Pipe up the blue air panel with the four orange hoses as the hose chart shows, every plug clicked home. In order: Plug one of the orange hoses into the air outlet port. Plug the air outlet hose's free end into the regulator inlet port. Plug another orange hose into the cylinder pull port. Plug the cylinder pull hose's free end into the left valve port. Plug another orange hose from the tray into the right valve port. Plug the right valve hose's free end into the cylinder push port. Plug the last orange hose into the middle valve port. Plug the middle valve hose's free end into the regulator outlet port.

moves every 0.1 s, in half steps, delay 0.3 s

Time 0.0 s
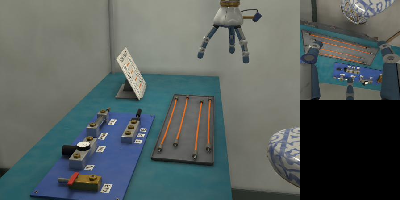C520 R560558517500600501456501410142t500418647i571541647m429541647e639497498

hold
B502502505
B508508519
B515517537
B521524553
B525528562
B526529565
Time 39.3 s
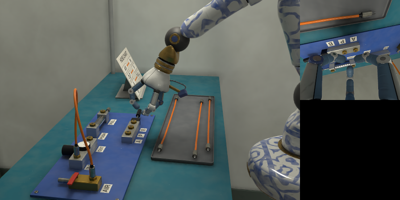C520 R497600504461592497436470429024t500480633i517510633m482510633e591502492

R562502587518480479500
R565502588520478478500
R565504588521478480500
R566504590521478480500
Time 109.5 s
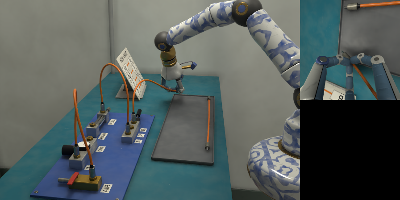C520 R528610592525590537449544426002t500493630i509503634m490504633e578525530

hold
hold
hold
R500498496498502501500
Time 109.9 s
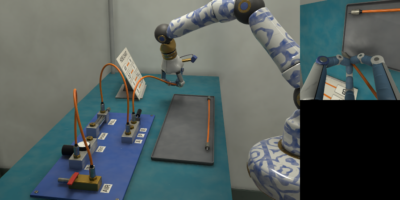C520 R528605592525590536449544426002t500493630i509503634m490504633e579524529

R501498488497504504500
R499496480498508508500
R498494471498512513500
R498492458495518516500
R498488449493522522500
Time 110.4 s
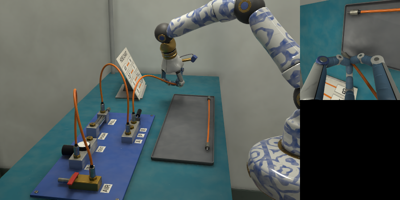C520 R528605590524591535447542427002t500493630i509503634m490504633e580523528

R498488442493524524500
R498486437491524525500
R497486436491526525500
R498488437491526525500e540466472
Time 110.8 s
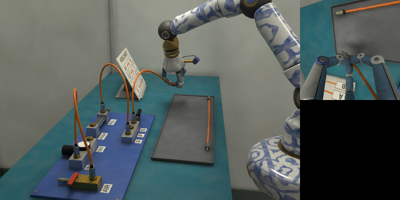C520 R528604581515594529432532434002t500493630i509503634m490504633e585516523

R497488436489526526500
R498488437489526526500
R497488436492524527500
R497488436492526527500
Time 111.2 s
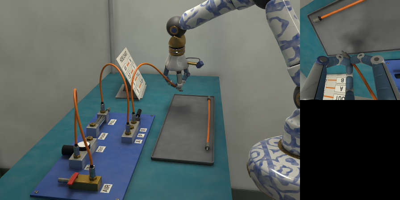C520 R527601567501597522416513447002t500493630i509503634m490504633e593509516

R497488436491526525500
R498490437491524525500
R497488436490526528500
R499488435491526525500
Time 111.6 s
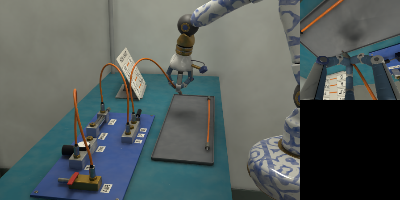C520 R525599553486597518407493463002t500493630i509503634m490504634e600503506

R497488436491524525500
R497490436491524525500
R497490436491524525500
R497490436492526527500
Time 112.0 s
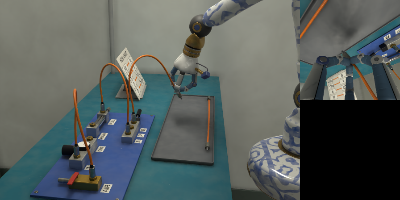C520 R524597539470594516405473482002t500493630i509503634m490504634e607498493

R496488437492526527500
R496490437491524525500
R491490441491524525500
R488490443492526527500
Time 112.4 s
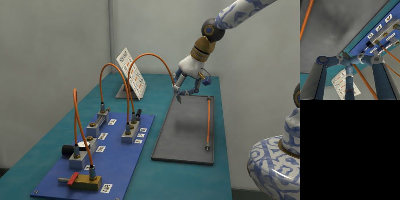C520 R523594526455587518411454502002t500493630i509503634m490504634e613497480

R483490443492526527500
R478490446491524525500
R465484439492522520500
R450480432498520513500e477528397
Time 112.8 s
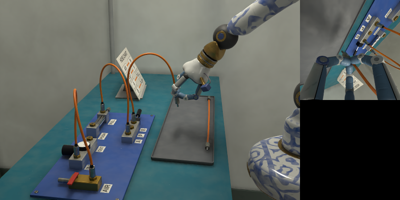C520 R521592513442578523424438521002t500493630i509503634m490504634e619498469

R435480428498518505500e455542381
R420482431498516501500e441552389
R411482439497516499500e431558401
R405482444500518500500e424566413
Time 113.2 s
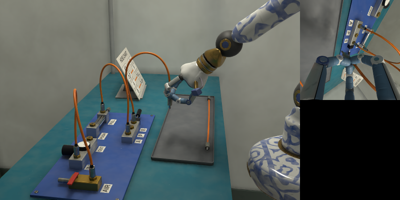C520 R514589502437572530437430534002t500493630i509503634m490504634e617501456

R402482453500516500500e420568431
R398482457500516500500
R397484469498516501500
R396488483498514501500
